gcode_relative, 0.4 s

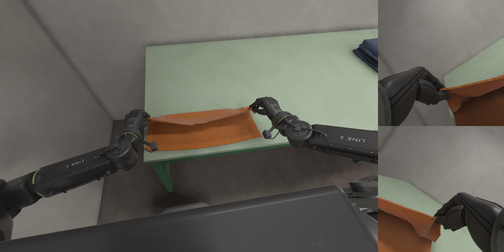R 470 -328 897, 59 19 -78, 80 -1 60, 0, tips 14 39 104, 19 44 106, 4 41 105, -11 38 102, -23 40 92. L 482 99 897, 58 -21 -78, -80 0 -60, 0, tips 15 -33 105, 18 -42 106, 4 -42 106, -11 -38 102, -23 -40 92. Base. Head -9 57. Camera 121 -11 1369, 53 -8 -84, -15 -99 0

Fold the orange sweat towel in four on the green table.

T1 G91 G1 X-27.7 Y-0.6 Z-22.5 A-1.1 B-1.7 C-0.8 S0.0
T2 G91 G1 X-25.3 Y-0.2 Z-23.0 A1.0 B-2.0 C0.6 S0.0
